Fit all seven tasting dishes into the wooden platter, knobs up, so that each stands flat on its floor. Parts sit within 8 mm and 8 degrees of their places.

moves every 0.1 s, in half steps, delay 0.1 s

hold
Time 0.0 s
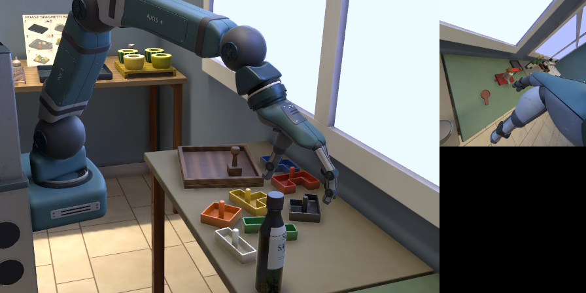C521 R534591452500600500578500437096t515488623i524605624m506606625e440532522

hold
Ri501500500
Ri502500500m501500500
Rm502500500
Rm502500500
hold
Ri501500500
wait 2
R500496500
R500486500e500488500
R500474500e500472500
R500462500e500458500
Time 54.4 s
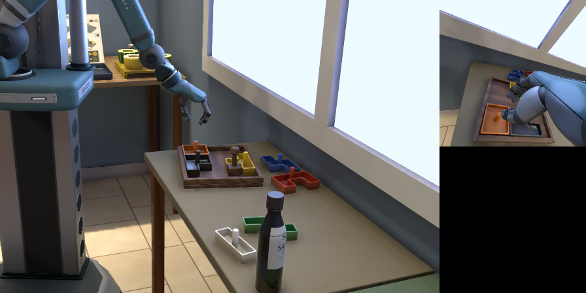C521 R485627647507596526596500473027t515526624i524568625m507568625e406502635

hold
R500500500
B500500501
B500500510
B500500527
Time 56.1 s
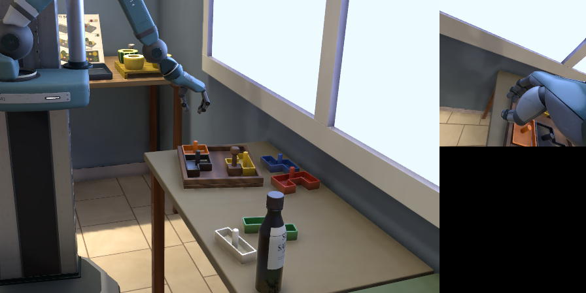C521 R485626662503596527599500489027t515526624i524568625m507568625e409501634

B517499464
B507500484
R498500504
hold
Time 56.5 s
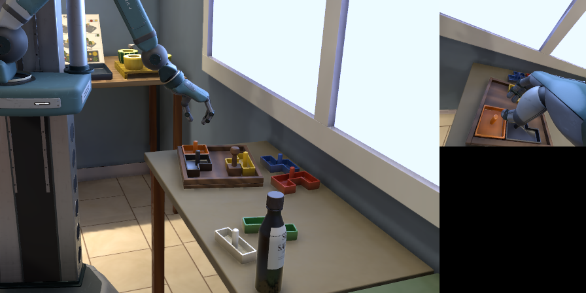C521 R487626644505596527598500480027t515526624i524568625m507568625e409501626

hold
hold
hold
R500500498
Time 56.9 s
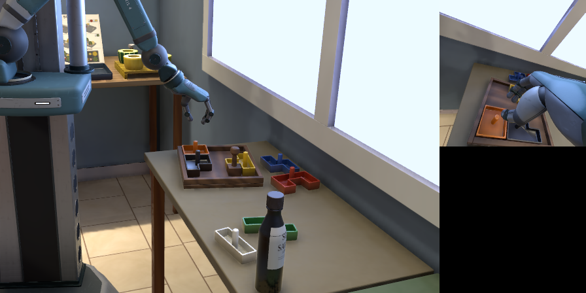C521 R487626645505596527598500481027t515526624i524568625m507568625e409501627

R506500483500504500500
R516500462500508500500
R525500437500514500500
R533502416500518500500
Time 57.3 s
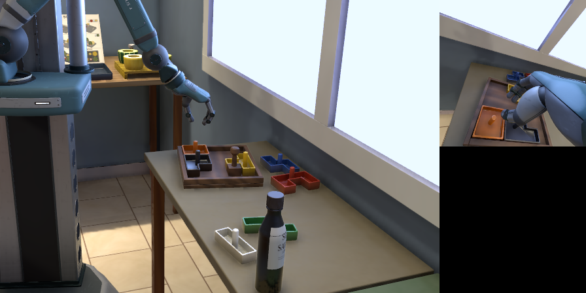C521 R489626640506596526597500477027t515526624i524568625m507568625e411502624

R538502403500520500500
R541502399500520500500
R541500397500520500500
R541502397500520500500
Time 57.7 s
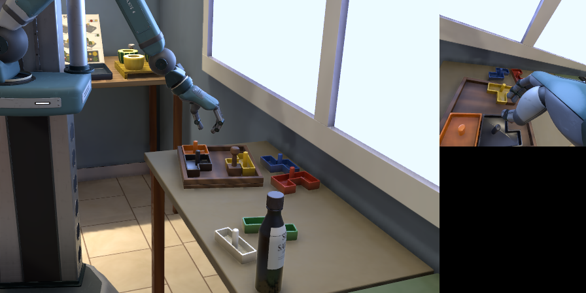C521 R496627624509596525594500465027t515526624i524568625m507568625e413504618

R541500397500520498500
R541502395500518498500
R541500395498518500500
R539502395498516500500
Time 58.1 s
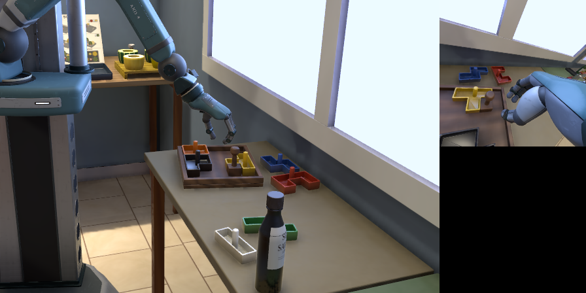C521 R506627601513596524587500451027t515526624i524568625m507568625e418510607

R539502397500516500500
R539500397500516498500
R539500397500516498500
R539500397498514498500
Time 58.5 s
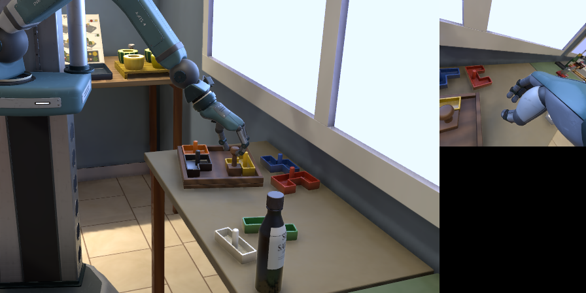C521 R515627580516596522581501441027t515526624i524568625m507568625e421516599

R541502397498514500500
R541502397500514500500
R539502395500514500500
R539500397498512498500
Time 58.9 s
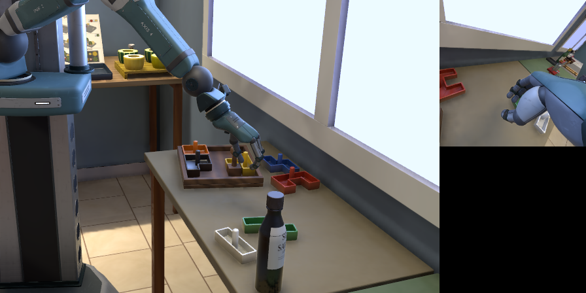C521 R524628559517596521575501433027t515526624i524568625m507568625e425526590

R539502397498510498500
R538508403500510498500
R530532420500510498500
R522556443
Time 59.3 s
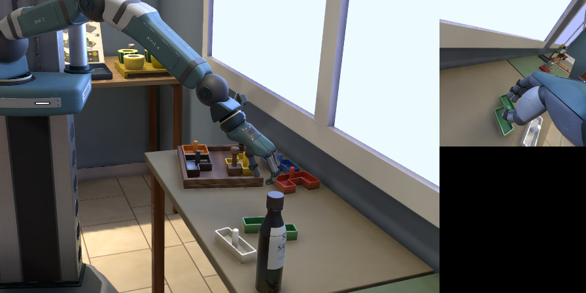C521 R531629541519596519570501429027t515526624i524568625m507568625e428537584

R511560471
R503548490
R498526498
hold
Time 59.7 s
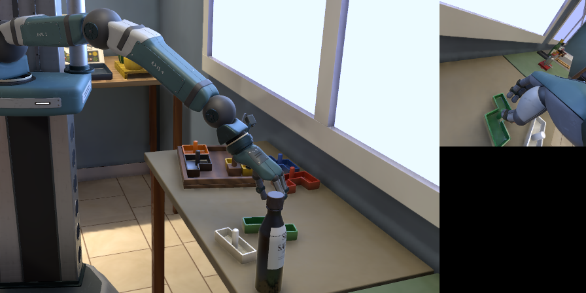C521 R534640534520596518568500427027t515526624i524568625m507568625e431552580

R500500500500500500500
hold
hold
R498514500
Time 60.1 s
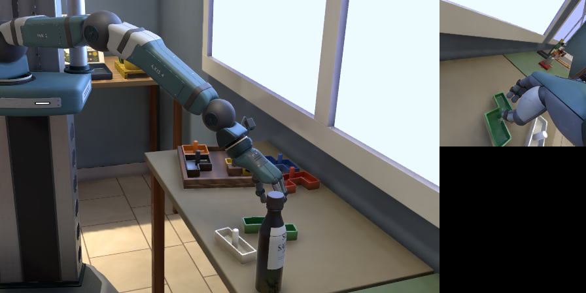C521 R534640534520596518568500427027t515526624i524568625m507568625e431552580

R498528500t500504500i500497500m500496500
R498536500
R500534500t500500501i500501500m500501500
R500530500t500503500i500499500m500499500
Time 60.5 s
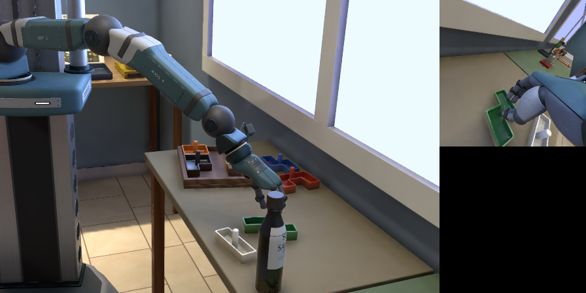C521 R534646534519596518568500427021t515529624i524565625m507564625e431557579

R500526500t500501500
R500516500t501504499i500499500
Rt500499500i500499500
Rt500503499m500499499
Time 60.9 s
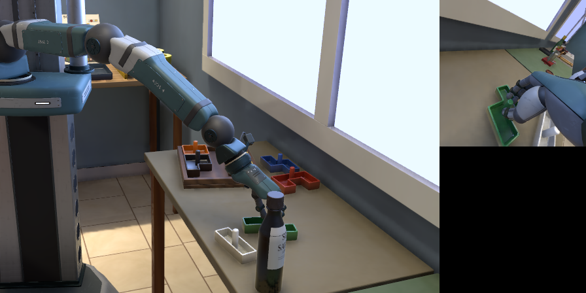C521 R534650534520596518568500427019t515531624i524565625m507564625e432560579

Rt500503500i500497500m500496500
Ri500497501
Rt500502501i500497501m500496501
Rt500502500i500495500m500496500
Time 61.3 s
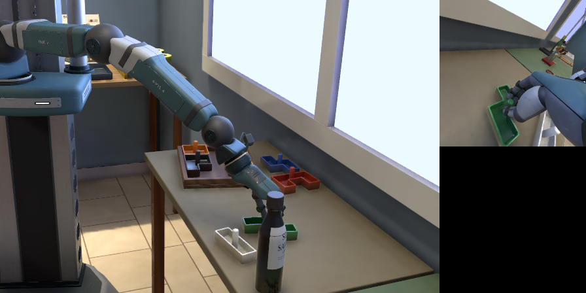C521 R534650534520596518568500427013t515533624i524562626m507560625e432560579

Rt500503500i500494499m500495500
Rt500504500i500494500m500495500
Rt500501500i500499500m500499500
Rt500505498i499498499m500499498
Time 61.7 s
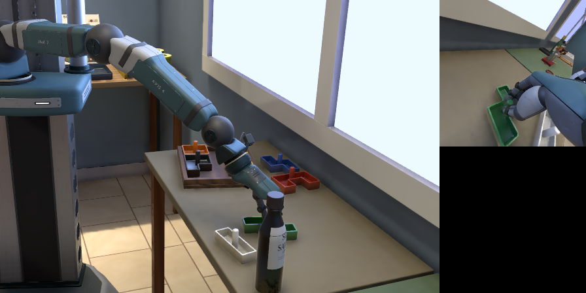C521 R534650534520596518568500427009t515534625i524558626m507557626e432560579

Rt501510496i499497498m499497497
Rt501512496i499495498m499495497
hold
Rt501510497
Ri499495498
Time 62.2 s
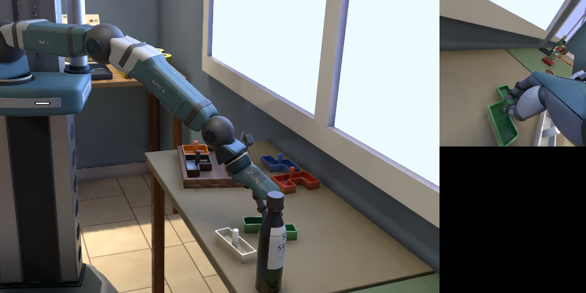C521 R534651534520596518568500427007t515536624i524557625m506557625e432560579

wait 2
R500482500
R500462500
R500436500
R498420500
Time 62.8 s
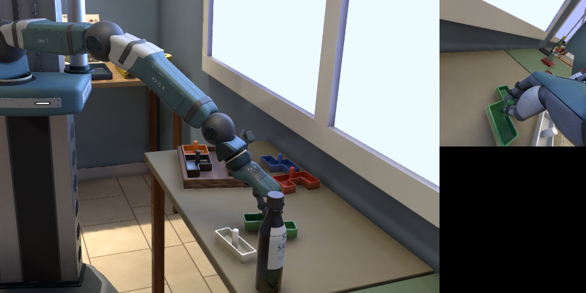C521 R534647534520596518568500427006t515536624i524558625m506557625e431557579

R500412502
R497412508
R491424531500496500500
R484440556500494500500
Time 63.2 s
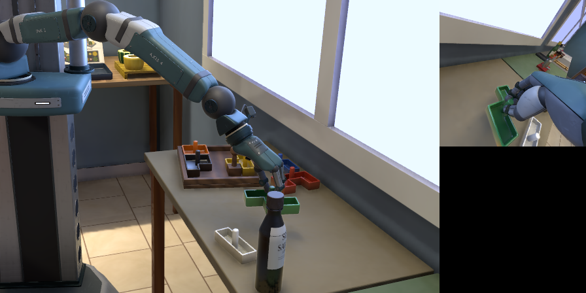C521 R533629535520596518568500427006t515536624i524558625m506557625e428541582

R478466579498490500500
R474486593498488500500
R471498602498486500500
R471498602498486498500
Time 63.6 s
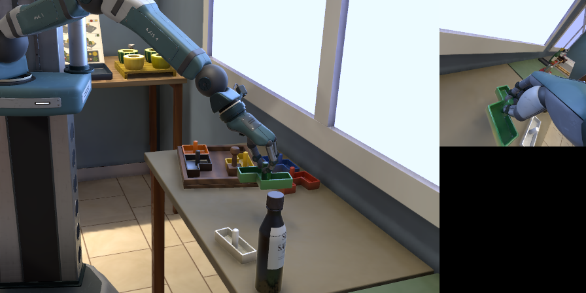C521 R529623551519596519574498432006t515536624i524558625m506557625e425526590

R473498602498484498500
R473500602498484500500
R474500597498484500500
R476500591500486500500
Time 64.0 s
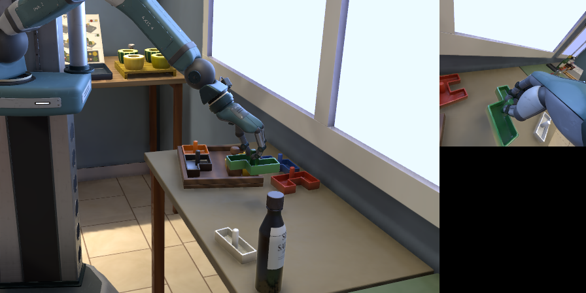C521 R523623572518597519581496441006t515536624i524558625m506557625e422517598

R482498570500490500500
R487498550500492500500
R495500527
R499498512
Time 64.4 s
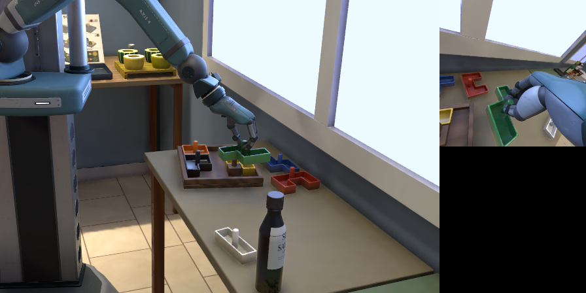C521 R519623584517597520585496447006t515536624i524558625m506557625e421514602

hold
hold
hold
B504500502
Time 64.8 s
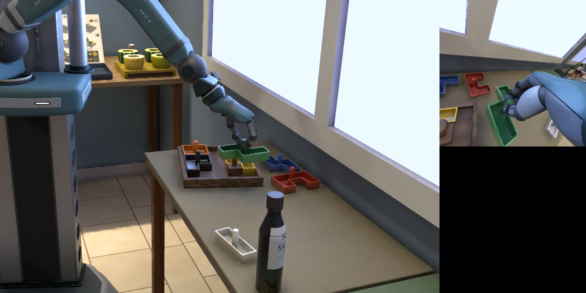C521 R519623585517597520585496447006t515536624i524558625m506557625e421514603

B510500505
B518500509
B525500513
B532500517
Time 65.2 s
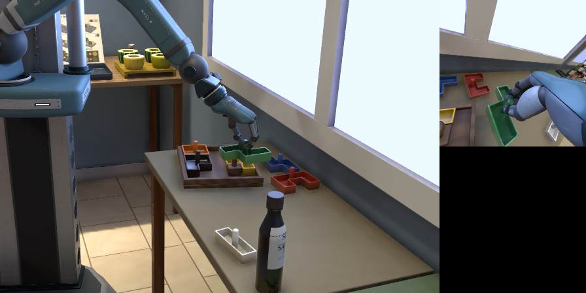C521 R521623583516597520586496449006t515536624i524558625m506557625e422514598

B539501520
R500500500 B546501524
R500500500 B552501527
B557501529
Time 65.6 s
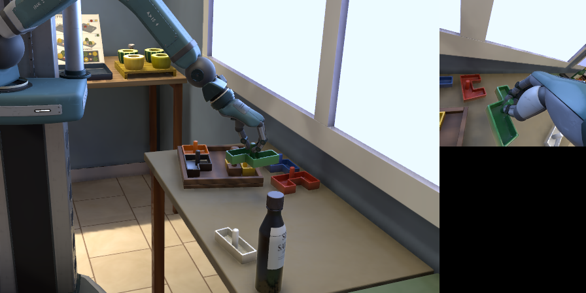C521 R526623576515597521589496455006t515536624i524558625m506557625e427514584

B562502533
B566502536
B570502537
B572502537
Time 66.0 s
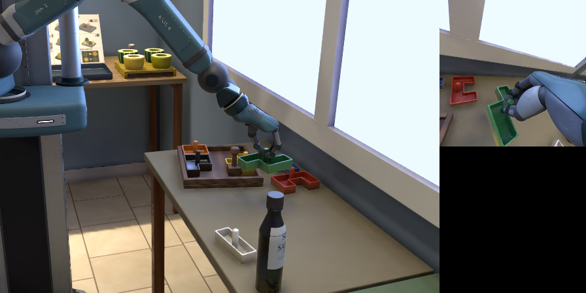C521 R534623568513597523593496463006t515536624i524558625m506557625e433514570

B574503540
R500498502 B575503541
B576503540
B576503539
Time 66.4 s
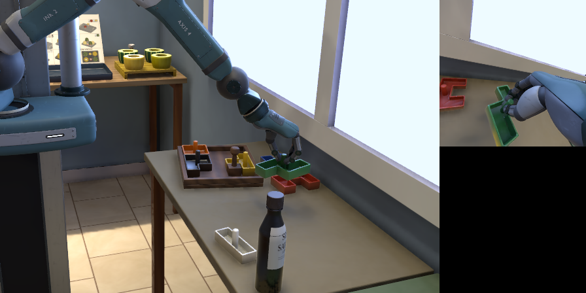C521 R545623559510597524596496474006t515536624i524558625m506557625e444514550

Rt500510497i498494498m500496499 B575503539
B572503537
B570502536
B567502534
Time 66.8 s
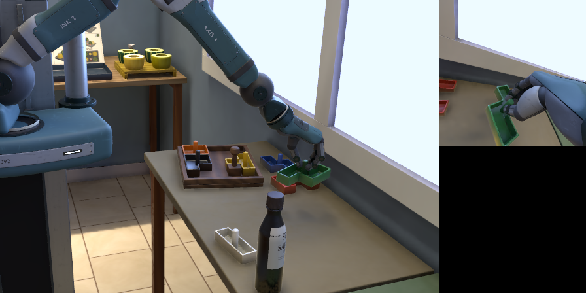C521 R558623549507596525599496486006t515536624i523558625m506557625e461514525

B563502533
B558502532
B553502528
R498498500 B547502524
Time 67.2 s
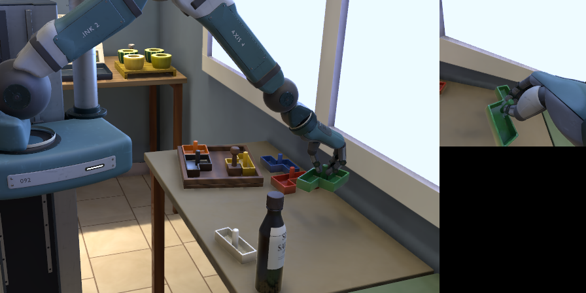C521 R568623544505597526600496496006t515536624i523558625m506557625e474514511

B540501520
R498498500 B534501516
R500498498 B527501513
B520501510
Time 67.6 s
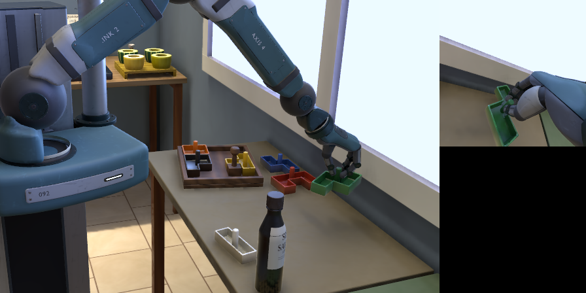C521 R575623541504597526600496501006t515536624i523558625m506557625e482514503

B512501506
B504501505
B500501513
B499501529
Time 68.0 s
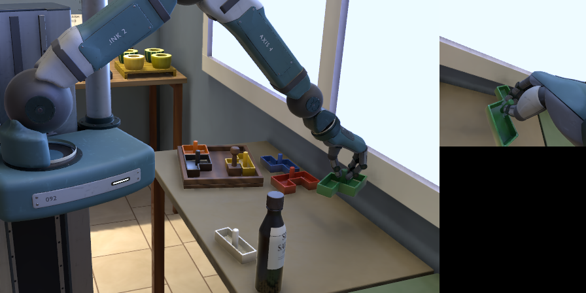C521 R576623541503597526600496502006t515536624i523558625m506557625e484514501

R498498502 B500501548
R498500502 B500501560
R498498502 B500500568
R498498502 B500500571
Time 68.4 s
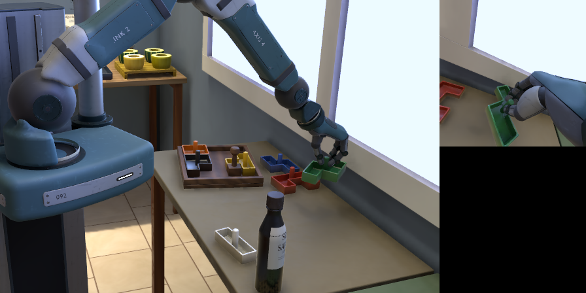C521 R566623566499597526598496518006t515536624i523558625m506557625e481514513

B500500567
B500500557
B500501544
R500498498 B499501527
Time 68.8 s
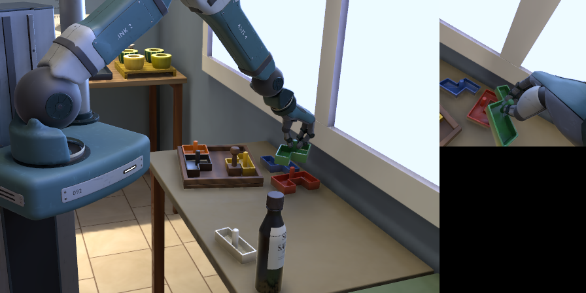C521 R551623591495597526594496534006t515536624i523558625m506557625e477514524

R502498498
R502498496
hold
hold
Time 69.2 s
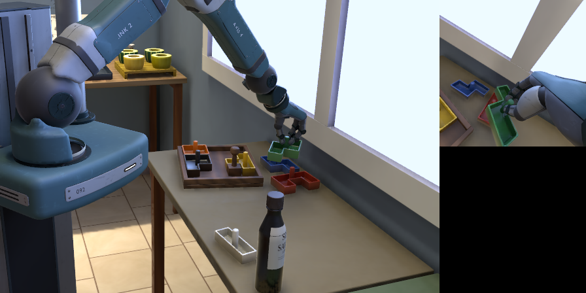C521 R549623593494597525593496536006t515536624i523558625m506557625e476514525

hold
R485498514500496500500 B500500500
R471498529500492500500
R449498550500486498500
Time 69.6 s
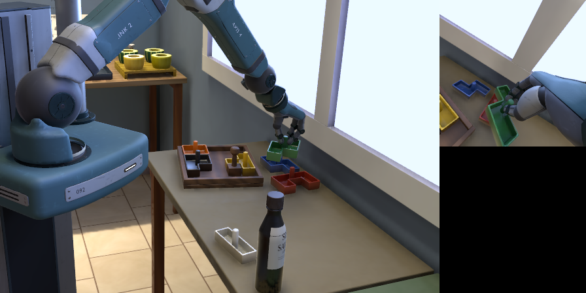C521 R547623595494597525593496537006t515536624i523558625m506557625e476514526

R435498565500482498500
R426498574500480498500
R422498579498478498500
R420500579498478498500
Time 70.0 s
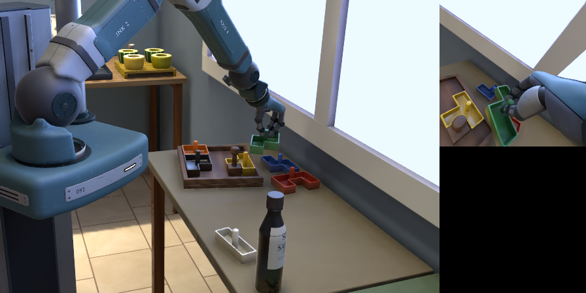C521 R532623610492597523586495551006t515536624i523558625m506557625e470514532

R418498579500480500500
R418498579500480500500
R420500579500480498500t500509497m500495497
R429516570500482498500
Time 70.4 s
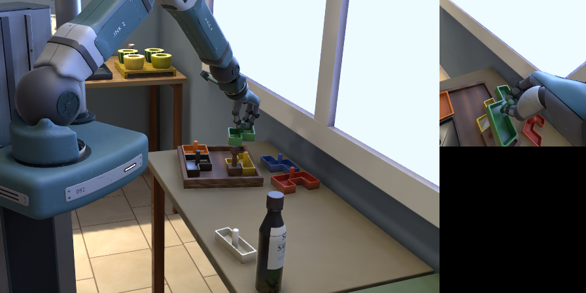C521 R516623626489597521578495563006t515536624i523558625m506557625e464516539

R440534557500486498500
R462552536500490500500
R482560516
R496556504
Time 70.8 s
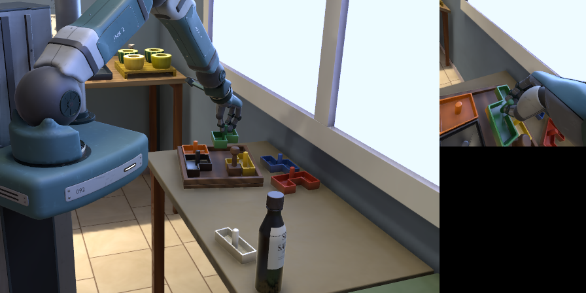C521 R508632634488597520573495569006t515536624i523558625m506557625e462524546

R498546500
R500526500
hold
hold
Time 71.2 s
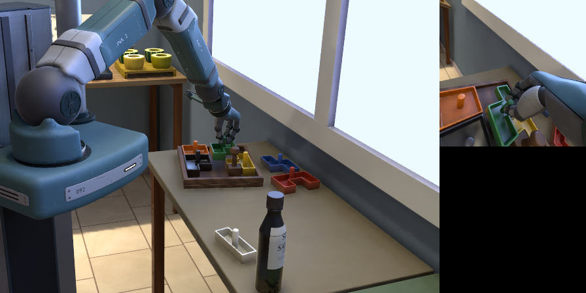C521 R508639634488597520573495569006t515536624i523558625m506557625e463528548

hold
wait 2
R500500498500502502500
R502502498498502502500
R502504500498502502500
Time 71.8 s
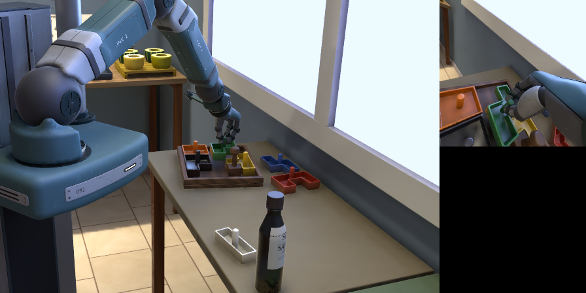C521 R508639634488597520573495568006t515536624i523558625m506557625e464528548

R500512500
R500522498
R500526498
R500524500
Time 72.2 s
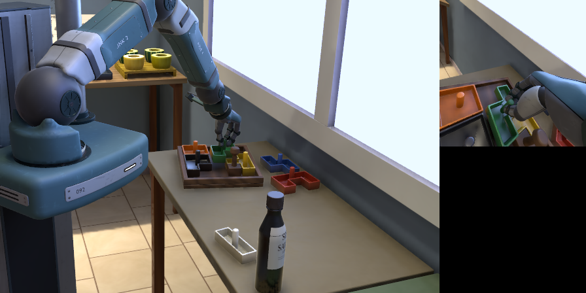C521 R508643634487597519574496568006t515536624i523558625m506557625e464531549

R500520500
R500518498
R500512498
R498506500
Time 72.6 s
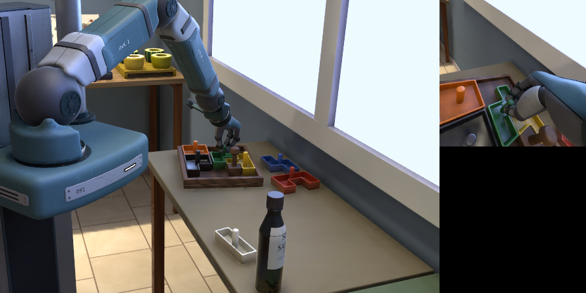C521 R508647634487597519574496568006t515536624i523558625m506557625e465533550

hold
hold
hold
R498502500t500505498i500497499m500498499
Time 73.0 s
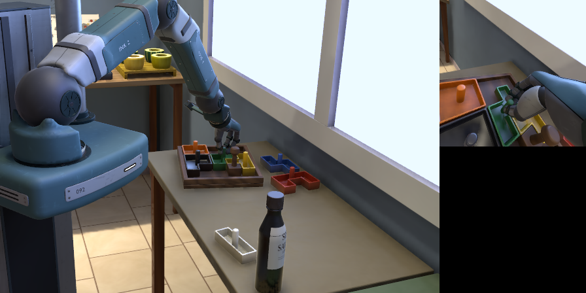C521 R508647634487597520574496568007t515536624i523557625m506557625e465534550

Rt501500500i500501500m500499500
Rt500498500i500502500m500502500
Rt500496500i500504500m500505500
R500500498t500496500i500504500
hold
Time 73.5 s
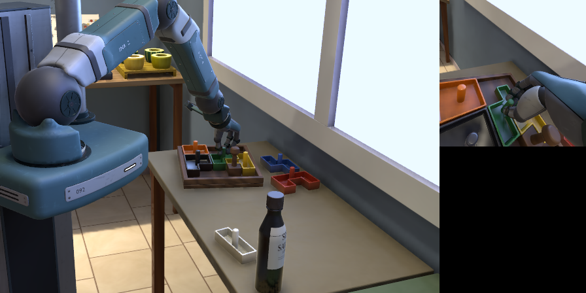C521 R508648634487597520574496568013t515533624i523561625m506560625e465534550

Ri500502500m500503500
hold
R500490500t500495500i500505500m500505500
R500472500
R500448500
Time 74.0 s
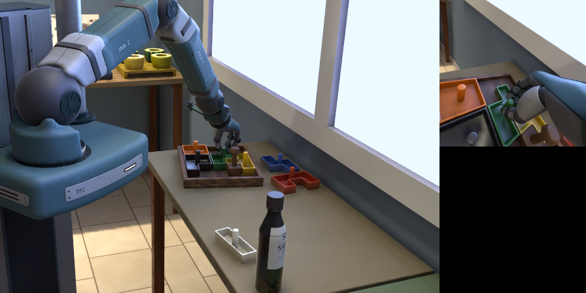C521 R508646634487597520574496568022t515528624i523565625m506565625e465532550

R500428500
R515422492498500498500
R538430478496500496500
R563452465493502495500
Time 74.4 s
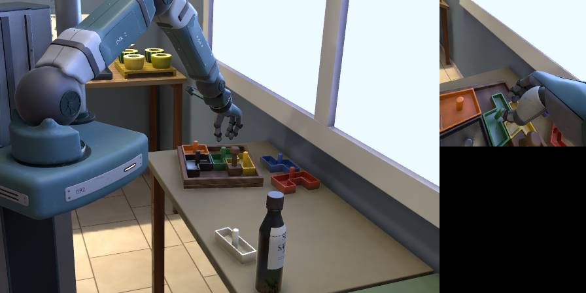C521 R510632633488597519574496568027t515526624i523568625m506567625e464523545

R580476457491502493500
R589494452489502493500
R593500448489502493500
R593500448489502493500
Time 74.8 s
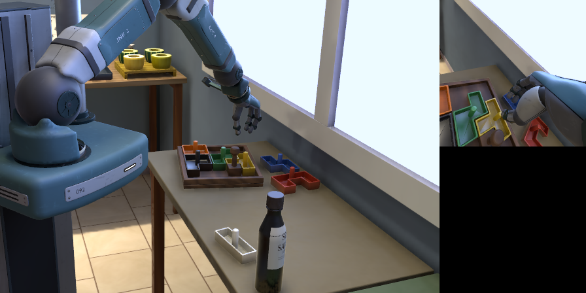C521 R527628624493599513574497567027t515526624i523568625m506567625e470523540

R595500447489500493500
R593502448489500493500
R593504446489500493500
R581518453489500495500
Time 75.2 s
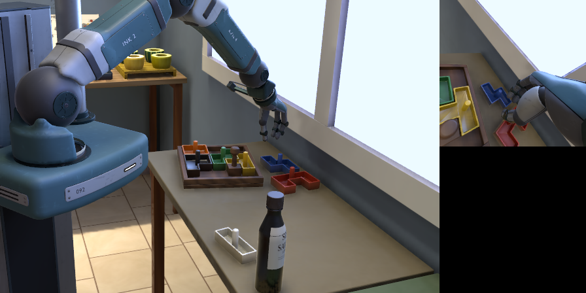C521 R545628613497600505575499566027t515526624i523568625m506567625e478527536

R561546465492500497500
R536560480496500496500
R517554490
R506534495
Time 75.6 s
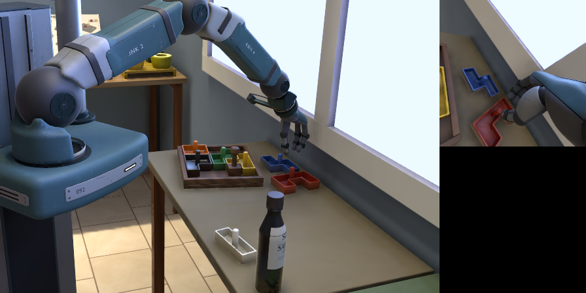C521 R557637607499600500575501567027t515526624i523568625m506567625e484536536

R500516498
hold
hold
hold
